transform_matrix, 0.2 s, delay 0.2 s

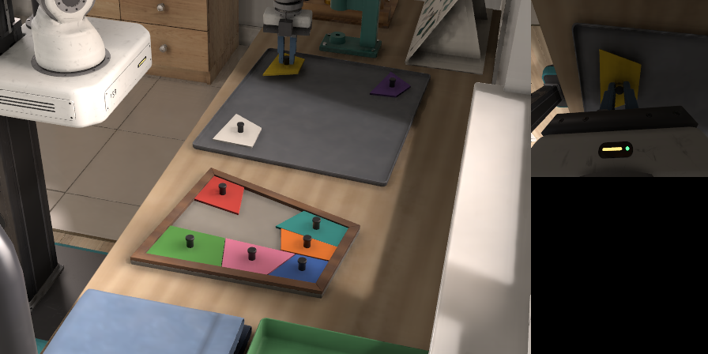R 442 364 39, 0 1 -100, 99 11 0, 14. Base. Camera 895 -1499 984, -22 80 -56, 96 27 1
matrix: -0.106 0.994 0.003 0.442 0.994 0.106 0.006 0.364 0.006 0.003 -1.000 0.039; gripper: 0.014
base: 0.000 0.000 0.000

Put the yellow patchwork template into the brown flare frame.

matrix: 0.131 0.991 -0.003 0.458 0.991 -0.131 0.006 0.288 0.006 -0.003 -1.000 0.083; gripper: 0.000
